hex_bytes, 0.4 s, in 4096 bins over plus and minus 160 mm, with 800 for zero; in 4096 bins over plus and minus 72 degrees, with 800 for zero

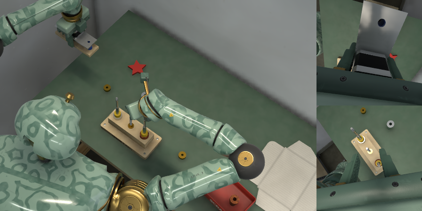R -7 1334 770, -24 85 47, 89 0 46, 40. L -226 1342 1041, 0 100 0, 60 -1 80, 48. Base. Camera 1578, 4 86 50, 100 -4 0

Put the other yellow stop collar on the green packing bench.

554A00933A0E8044BCA26800800800800800800A84800800800
